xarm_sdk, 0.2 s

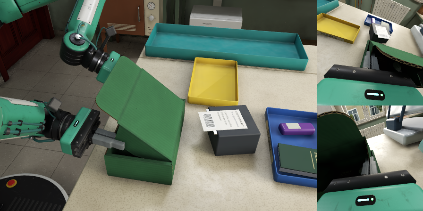R 605 -64 103, 99 -7 -14, -9 -99 -10, 2. L 610 147 123, 88 2 -47, 7 -99 11, 2. Camera 778 -504 586, -15 77 -63, 98 18 0
right.set_servo_cartesian([604.7, -63.7, 103.3, -145.0, -80.2, -39.6])
right.set_gripper_position(17)
left.set_servo_cartesian([610.1, 147.4, 122.6, 167.2, -61.4, 15.6])
left.set_gripper_position(17)

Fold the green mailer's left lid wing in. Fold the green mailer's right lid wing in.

right.set_servo_cartesian([605.6, -63.2, 102.7, -146.3, -80.2, -38.2])
right.set_gripper_position(1)
left.set_servo_cartesian([610.6, 146.1, 120.8, 167.2, -61.3, 14.7])
left.set_gripper_position(326)
